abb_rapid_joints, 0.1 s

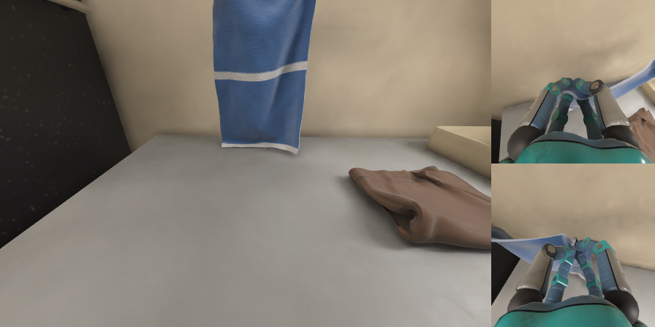R joints 107 49 -84 72 -109 41 9, 721 -140 1251, 86 27 -43, -16 -66 -73, 5, tips 0 -4 120, 13 0 122, 0 14 124, -4 0 127. L joints 106 39 -80 60 -100 39 -4, 734 74 1249, 81 -38 -44, 8 -67 73, 1, tips 0 10 124, 8 0 126, 0 -5 127, -7 0 124. Torso joints 449. Base. Head 0 29. Camera 168 0 1068, 88 0 -48, 0 -100 0
T_ROB_R: MoveAbsJ [106.9,48.7,-84.0,72.0,-108.6,41.4,9.1], vmax, fine, tool0;
T_ROB_R: g_MoveTo 4.6;
T_ROB_R: Set_thumb [0.0,-4.1,120.3];
T_ROB_R: Set_index [13.4,0.0,121.9];
T_ROB_R: Set_middle [0.0,13.9,124.0];
T_ROB_R: Set_ring [-4.3,0.0,127.0];
T_ROB_L: MoveAbsJ [106.1,38.8,-80.3,60.1,-100.2,38.7,-4.2], vmax, fine, tool0;
T_ROB_L: g_MoveTo 1.1;
T_ROB_L: Set_thumb [0.0,9.5,124.3];
T_ROB_L: Set_index [8.2,0.0,125.7];
T_ROB_L: Set_middle [0.0,-4.9,127.2];
T_ROB_L: Set_ring [-6.9,0.0,124.1];
Set_torso [448.7];
Set_base [0.0,0.0,0.0];
Set_head [0.0,28.7];

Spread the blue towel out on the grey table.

T_ROB_R: MoveAbsJ [106.8,51.0,-84.1,77.4,-110.5,42.9,13.0], vmax, fine, tool0;
T_ROB_R: g_MoveTo 0.1;
T_ROB_R: Set_thumb [0.0,14.7,106.4];
T_ROB_R: Set_index [-16.9,0.0,99.0];
T_ROB_R: Set_middle [0.0,-23.5,94.4];
T_ROB_R: Set_ring [37.5,0.0,90.0];
T_ROB_L: MoveAbsJ [106.0,42.0,-80.9,66.9,-102.2,39.5,0.4], vmax, fine, tool0;
T_ROB_L: g_MoveTo 0.0;
T_ROB_L: Set_thumb [0.0,-18.4,103.4];
T_ROB_L: Set_index [-29.6,0.0,90.2];
T_ROB_L: Set_middle [0.0,38.0,90.5];
T_ROB_L: Set_ring [29.8,0.0,91.0];
Set_base [0.1,0.0,0.0];
